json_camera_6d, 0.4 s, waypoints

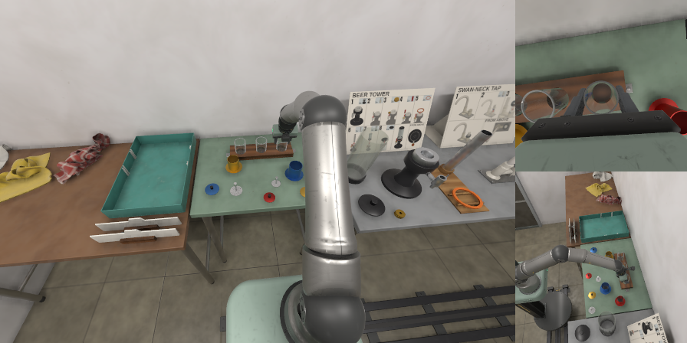R 123 -153 989, -2 33 94, 100 -3 3, 55. Base. Camera 725, 0 -65 -76
{"arm": {"position": [0.123, -0.153, 0.989], "rotation": [-0.036, -0.945, 0.326, 0.999, -0.029, 0.026], "gripper": 0.055}, "base": [0.000, 0.000, 0.000]}

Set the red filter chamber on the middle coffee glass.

{"arm": {"position": [0.123, -0.154, 0.986], "rotation": [-0.036, -0.945, 0.326, 0.999, -0.029, 0.025], "gripper": 0.070}, "base": [0.000, 0.000, 0.000]}
